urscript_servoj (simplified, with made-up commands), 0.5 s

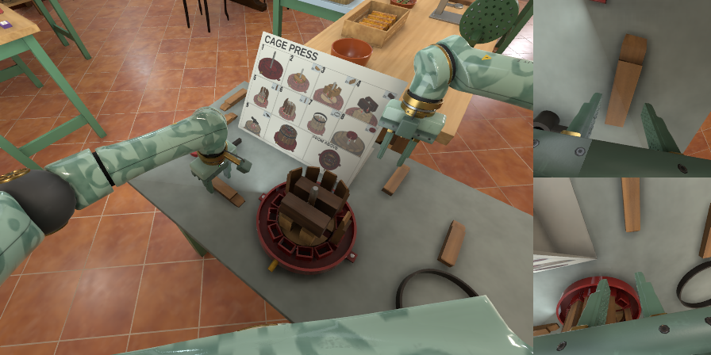R joints 85 59 -92 90 -117 103 41, 450 -352 154, -19 10 -98, -67 -74 5, 35. L joints 66 13 -82 71 89 -99 132, 513 70 41, 7 6 -100, -68 74 0, 54. Torso joints 386. Base. Camera 122 -10 592, 57 -8 -82, -13 -99 0
right: servoj([1.4840, 1.0346, -1.6105, 1.5756, -2.0434, 1.8055, 0.7087])
right: rq_move(175)
left: servoj([1.1589, 0.2303, -1.4316, 1.2389, 1.5529, -1.7362, 2.2958])
left: rq_move(130)
set_torso([0.386])
set_base([0.000, 0.000, 0.0000])

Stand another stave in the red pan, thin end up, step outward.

right: servoj([1.2648, 1.0481, -1.5651, 1.3217, -2.0193, 1.4716, 0.7094])
left: servoj([1.1591, 0.2312, -1.4314, 1.2397, 1.5531, -1.7361, 2.2958])
set_base([0.000, 0.000, -0.0001])
